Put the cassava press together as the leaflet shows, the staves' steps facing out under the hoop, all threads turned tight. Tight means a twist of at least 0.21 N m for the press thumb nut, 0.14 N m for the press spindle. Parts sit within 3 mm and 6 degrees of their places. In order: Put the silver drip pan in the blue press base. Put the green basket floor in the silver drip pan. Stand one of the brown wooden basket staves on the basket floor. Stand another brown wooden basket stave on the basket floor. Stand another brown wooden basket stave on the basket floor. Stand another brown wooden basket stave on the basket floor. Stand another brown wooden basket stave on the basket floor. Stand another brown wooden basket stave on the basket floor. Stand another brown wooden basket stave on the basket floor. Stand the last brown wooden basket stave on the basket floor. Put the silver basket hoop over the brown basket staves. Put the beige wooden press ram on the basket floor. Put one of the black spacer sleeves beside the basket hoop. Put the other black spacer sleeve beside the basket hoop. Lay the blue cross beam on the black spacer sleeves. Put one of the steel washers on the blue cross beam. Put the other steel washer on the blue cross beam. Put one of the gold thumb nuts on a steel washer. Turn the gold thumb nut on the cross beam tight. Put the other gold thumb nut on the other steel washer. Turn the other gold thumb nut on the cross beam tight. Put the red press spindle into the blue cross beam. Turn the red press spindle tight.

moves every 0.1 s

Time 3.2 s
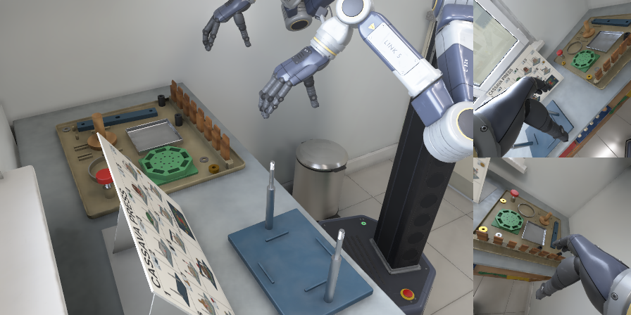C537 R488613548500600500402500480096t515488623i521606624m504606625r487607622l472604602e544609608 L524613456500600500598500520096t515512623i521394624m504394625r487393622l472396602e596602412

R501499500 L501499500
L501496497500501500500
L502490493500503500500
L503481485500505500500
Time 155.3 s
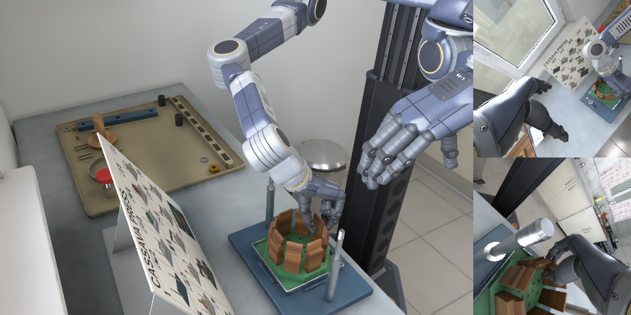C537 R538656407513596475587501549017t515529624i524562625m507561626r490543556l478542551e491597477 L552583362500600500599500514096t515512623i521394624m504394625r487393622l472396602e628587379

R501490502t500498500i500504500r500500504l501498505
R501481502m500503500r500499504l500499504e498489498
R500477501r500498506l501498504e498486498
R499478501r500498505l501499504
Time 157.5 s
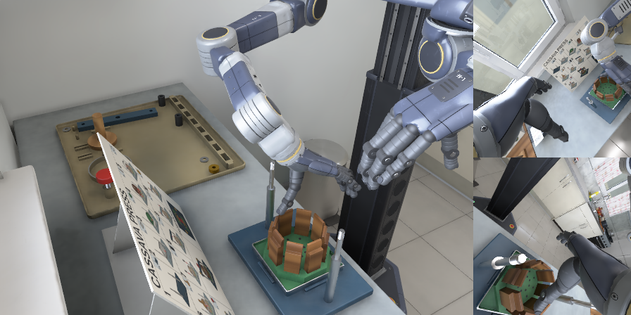C537 R532642411510596475592501539096t515470613i521624612m504625613r488623612l471620590e483591483 L552583361500600500599500514096t515512623i521394624m504394625r487393622l472396602e628587379

R460471526502521501500t500502501i500495504m500495504e467484539
R457469528503522501500t499503502i500496503m500496503l500498502e470484544
R456468528503523500500t499503502l500498502e475486544
R456469528503523499500t500503502i500499501e479484546
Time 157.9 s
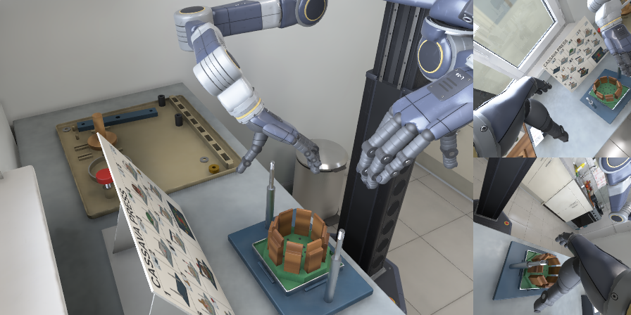C537 R513628422501597477600501507096t515473614i521619616m504619617r488619614l471617592e469584502 L552583362500600500599500514096t515512623i521394624m504394625r487393622l472396602e628587379

R454472529503524499500t500501500i500499501m500499501e483484547
R452475529503524500500t500505502i500495502m500497501e488486545
R451479530503525499500t500501500i500499500m500499500e492487545
R450483531503526499500i500501499m500501499e495490545
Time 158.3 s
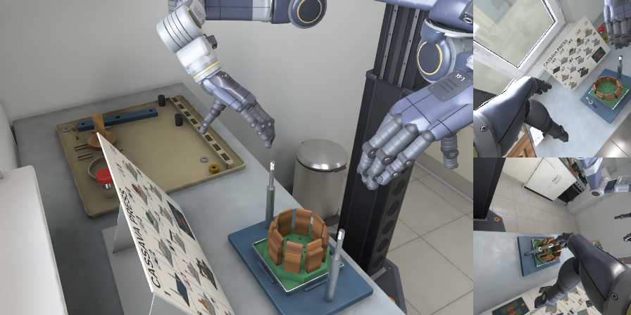C537 R492617435494598482595500470096t515477616i521615617m504617618r488619614l472616593e463577524 L552583362500600500599500514096t515512623i521394624m504394625r487393622l472396602e628587379

R449489531503526498500i500503499e498494543
R448495532503526498500t500499500m500501500e501494541
R447499532503527498500e503497537
R447498532503527498500e505496534
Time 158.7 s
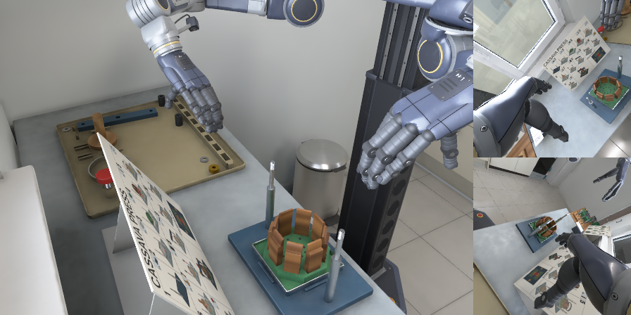C537 R468614448492599490575499434096t515476616i521619616m504619617r488619614l472616593e463575543 L552583362500600500599500514096t515512623i521394624m504394625r487393622l472396602e628587380

R448499532502527498500e506495530
R448500532502527498500e506497525
R447499532502527498500e506497521
R447499532501526497500e505496516
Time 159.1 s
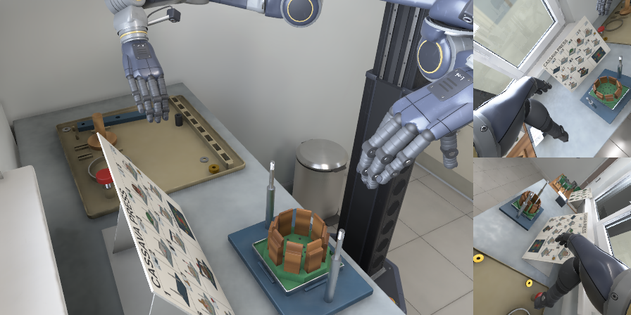C537 R447614460493600496546500411096t515476616i521619616m504619618r488619614l472616593e466573555 L552583362500600500599500514096t515512623i521394624m504394625r487393622l472396602e628587379

R447500532501526497500e505496513
R448502532501527497500e504498510
R449507530500526498500e502502506
R451516529500525498500e500506502
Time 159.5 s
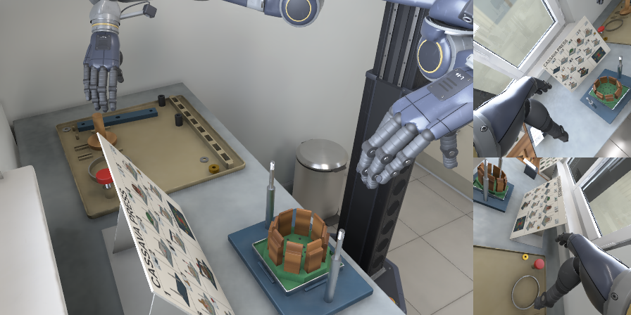C537 R421616476497600499502499400096t515476616i521619616m504619618r488619614l472616593e468573560 L552583362500600500599500514096t515512623i521394624m504394625r487393622l472396602e628587379

R461532524500520498500e499514500
R472546518500515499500e498523500
R484555510500508500500e499530498
R495560504500503500500e500532496
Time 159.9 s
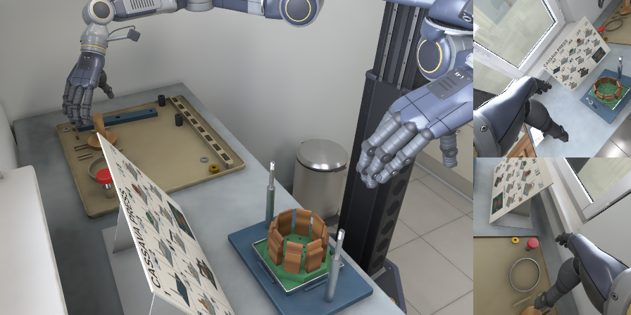C537 R407634484500600500479500402096t515476616i521619616m504619618r488619614l471616593e468582561 L552582362500600500599500514096t515512623i521394624m504394625r487393622l472396602e628586380

R501562501e501534494
R502559500e501531492
R501550500
R501540500
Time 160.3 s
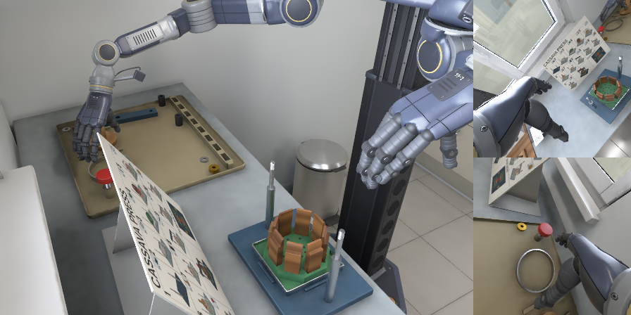C537 R407660484501600500478500402096t515476616i521619616m504619618r488619614l471616593e469595558 L552583362500600500599500514096t515512623i521394624m504394625r487393622l472396602e628587379

R501528500
R502519501
R501509501500500501500
hold
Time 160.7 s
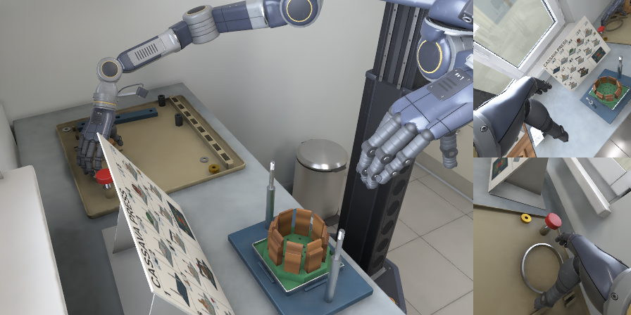C537 R407670484500600500478500402096t515476616i521619616m504619618r488619614l471616593e469601556 L552582362500600500599500514096t515512623i521394624m504394625r487393622l472396602e628587379

R501499501
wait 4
R501499500
hold
R501499500
hold
hold
R501506499
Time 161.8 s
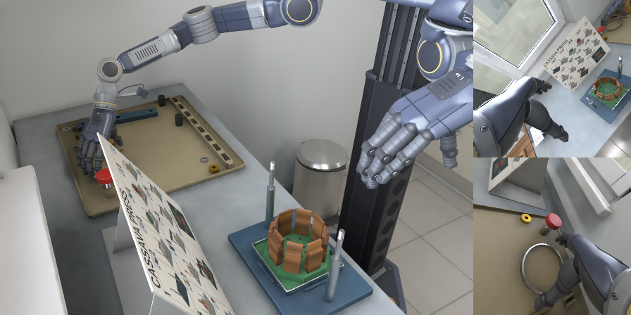C537 R407670484500600500478500402096t515476616i521619616m504619618r488619614l471616593e469601556 L552583362500600500599500514096t515512623i521394624m504394625r487393622l472396602e628587379

R501513499t500501501i500495503m500496503r500496503l500497503
R501516499t500505503m500495503r500495503e500506492
R500514500i500495503m500495503r500494503l500496503
R500508501i500496503m500495503r500494503l500495504
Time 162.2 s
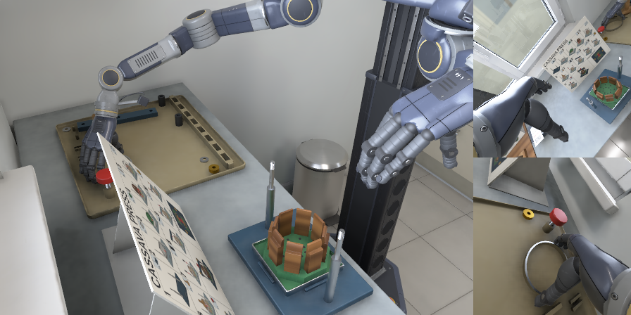C537 R407676483500600500478500402096t515479618i521614619m504614621r488614617l472613596e470604553 L552582362500600500599500514096t515512623i521394624m504394625r487393622l472396602e628587379

Ri500496503m500495503r500496503l500495503
Rt500497498i500495503m500495503r500497502l500495504
Ri500499500m500495503r500496503l500495503
Ri500500499m500494502r500495502l500496503
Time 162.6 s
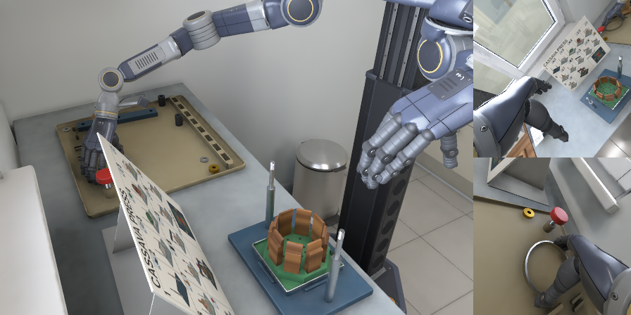C537 R407676483500600499478499402096t515477617i521611622m504610624r488609620l471607601e470604553 L552583362500600500599500514096t515512623i521394624m504394625r487393622l472396602e628587379

Rm500493502r500495501l501496503
Rm500493501r500494500
Ri500501500r500495500
Rr500495500
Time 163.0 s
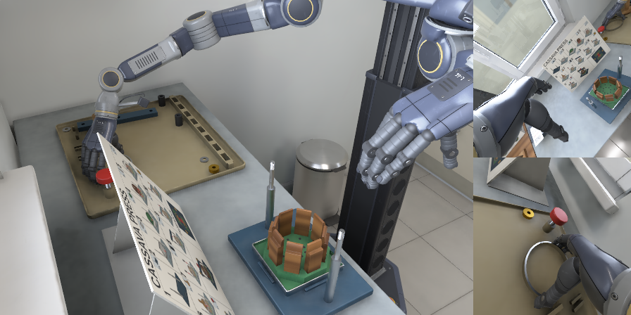C537 R407676483500600499478499402096t515476616i521613620m504607624r488602621l472602603e470604553 L552583362500600500599500514096t515512623i521394624m504394625r487393622l472396602e628587379

Ri500501500r499500500
hold
Rt500499500r500501500
Rt500504502i500495502m500499500r500502500
Rt500510504i500492503m500498500
Rt500515506i500490504m500496501
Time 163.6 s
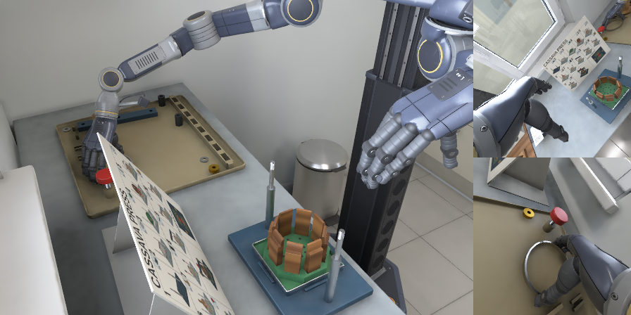C537 R407676483500600499478499402096t516479618i521610622m504608624r487604621l472602603e470604553 L552583362500600500599500514096t515512623i521394624m504394625r487393622l472396602e628587379

R501500501t500512504m500494501
R501493500i499491502m500492501r500499501
R501482500t499508502i499490503r501498501
R500465501r501496501
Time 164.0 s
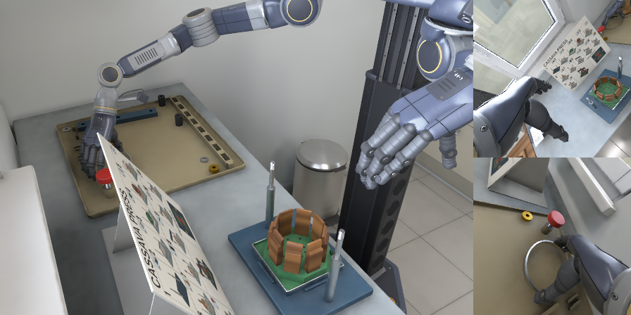C537 R407671483500600500478500402096t517482619i521610622m504608624r487604622l472602603e469602554 L552583362500600500599500514096t515512623i521394624m504394625r487393622l472396602e628587379

R501450501t497507502m501491502r501497501e496472511
R502441501e495466510
R502437501e496467507
R501436500e498467505
